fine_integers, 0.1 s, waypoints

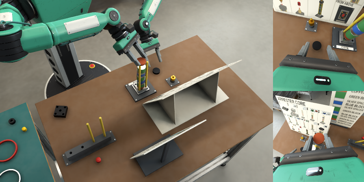R 631 -22 309, 69 11 -71, 17 -99 0, 40. L 565 181 60, 67 -24 -70, -34 -94 0, 64. Camera 1061 -548 1080, -36 42 -83, 76 65 0
63094,-2213,30922,-28422,-2381,-11652,4040,56499,18102,6008,27415,-4753,11407,6352

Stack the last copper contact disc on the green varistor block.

59567,3130,30515,-29157,179,-11930,2250,56497,18040,5998,27410,-4606,11487,6269
